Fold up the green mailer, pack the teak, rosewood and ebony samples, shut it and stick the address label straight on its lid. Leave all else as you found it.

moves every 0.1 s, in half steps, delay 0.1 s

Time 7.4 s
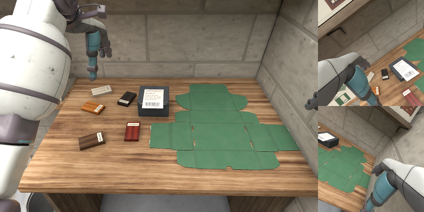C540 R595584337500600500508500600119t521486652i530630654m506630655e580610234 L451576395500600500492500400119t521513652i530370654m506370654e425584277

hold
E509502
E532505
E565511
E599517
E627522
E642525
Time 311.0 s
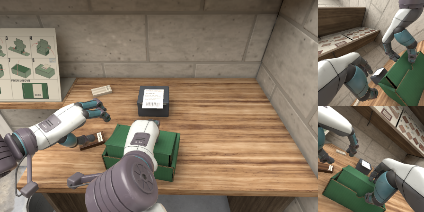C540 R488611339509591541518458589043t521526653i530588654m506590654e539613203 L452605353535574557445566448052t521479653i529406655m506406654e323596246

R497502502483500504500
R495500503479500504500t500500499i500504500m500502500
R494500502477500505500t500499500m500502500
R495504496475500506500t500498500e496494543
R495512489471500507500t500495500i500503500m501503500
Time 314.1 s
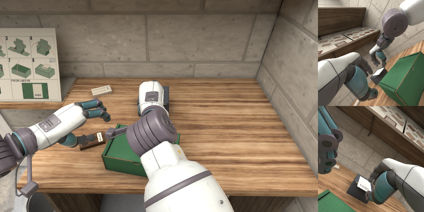C540 R489610383502579561503439579026t522536652i530581654m506583654e535610227 L452605353535574557445565448052t521479653i529406655m506406654e323596246

R500524514t500502500i500499500m500498500
Rt499495501i500503501m500500501
hold
hold
Re511494502
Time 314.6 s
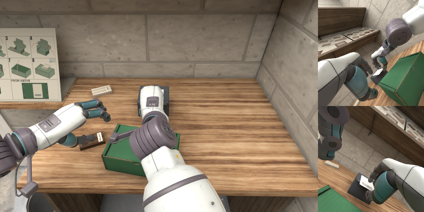C540 R489613385502578563503437578029t521533653i530583655m506583655e533611227 L452605353535574557445566448052t521479653i529406655m506406654e323596246

R498500501e535482511
Re555472519
Re562468522
Re560466523
Re545472519
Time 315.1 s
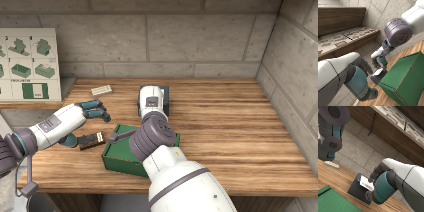C540 R489613385502578563503437578029t521533653i530583655m506583655e545605231 L452605353535574557445566448052t521479653i529406655m506406654e323596246

hold
hold
hold
hold
hold
R502516506503500501500m500501500
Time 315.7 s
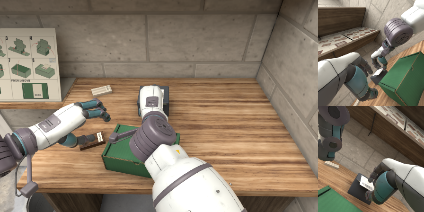C540 R489613385502578563503437578029t521533653i530583655m506583655e548603232 L452605353535574557445566448052t521479653i529406655m506406654e323596246

R501530513506500498500
R501532521507500500500
R503518527507500500500m500499500
R501508528507500500500m500499500
R500504526
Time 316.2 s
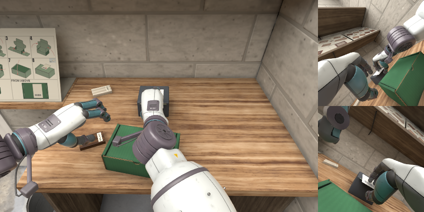C540 R490618391502574567503433574030t521533653i530583655m506583655e542606232 L452605353535574557445566448052t521479653i529406655m506406654e323596246

R501502516504500500500
R502500506502500499500
hold
Rt500501500i500498500m500498500
Ri500499500m500499500
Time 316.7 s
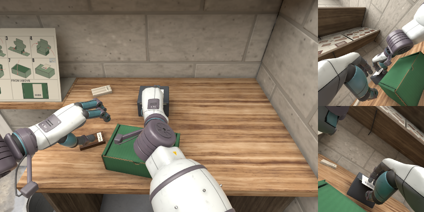C540 R490618393502573568502432573028t521533653i530582655m506582655e540606234 L452605353535574557445566448052t521479653i529406655m506406654e323596246

Rt501505499i500497499m500498499
Rt500502500i500499500m500499500
Rt500502500i500498500m500499500
R500498500t500498500i500501500
Rt500502500i500497500m500497500
Ri500498500m500499500
Rt500500501i500500501m500499500
Ri500501500
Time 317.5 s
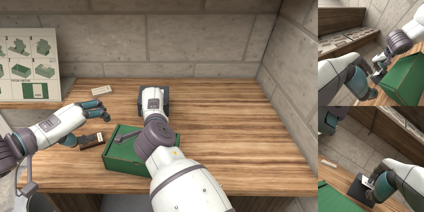C540 R490618393502573568502432573023t522536653i530580655m506579655e540606234 L452605353535574557445566448052t521479653i529406655m506406654e323596246

Rt500503499i500497499m500498499
Rt500502500i500497500m500499500e504498502
R500498500t500501500i500501500
Rt500504500i500499500m500499500
Rt500501500m500499500
Rt500501500i500499500
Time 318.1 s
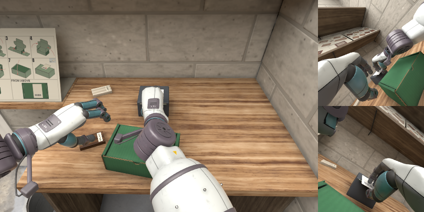C540 R490617393502573568502432573017t522540653i530577654m506577654e541606234 L452605353535574557445566448052t521479653i529406655m506406654e323596246

Rt500505499i500497500m500498500
Rt499500500i500501500m500501500
Rt500503499i500498499m500499499
Rt500499500i500499500m500499500
Rt500499500i500501500m500501500
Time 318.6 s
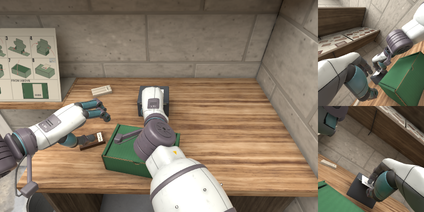C540 R490617393502573568502432573013t522542652i530575654m506576654e541606234 L452605353535574557445566448052t521479653i529406655m506406654e323596246

Rt500503500i500499500m500499500
Rt501508498i500496499m500498499
Rt501510497i500494498m500497499
Rt500506498i500496499
Rt500499500i500499500m500499500
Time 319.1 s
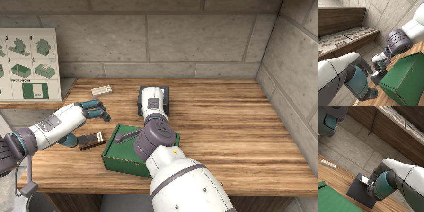C540 R490617393502573568502432573005t522549651i530573653m506575654e541606234 L452605353535574557445566448052t521479653i529406655m506406654e323596246

Rt500498501
Rt500500501
R498500501t500502500
Rt500504499i500498499
Ri500497499m500498500
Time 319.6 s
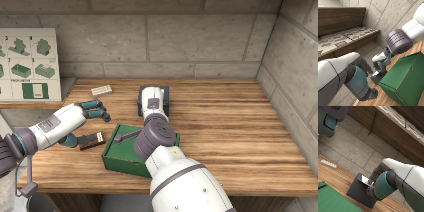C540 R490617393503573568502432573007t522547652i530573654m506575654e541606234 L452605353535574557445566448052t521479653i529406655m506406654e323596246

R501500502t501504499m500497500
Rt501505499i500496499m500497499
hold
Rt501505499i499495499m500497499
hold
